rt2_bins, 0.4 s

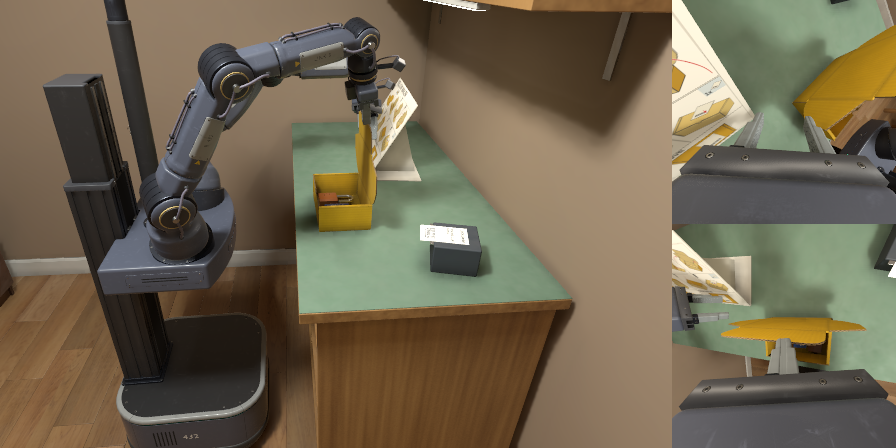R 554 -50 297, 17 34 -92, 6 -94 -34, 0. L 614 199 171, 0 -49 -87, -70 -62 35, 58. Base. Camera 330 -1160 626, 12 86 -50, 99 -12 2

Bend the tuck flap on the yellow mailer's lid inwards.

0 96 128 102 128 110 128 255 127 128 128 128 128 128 122 128 128 128
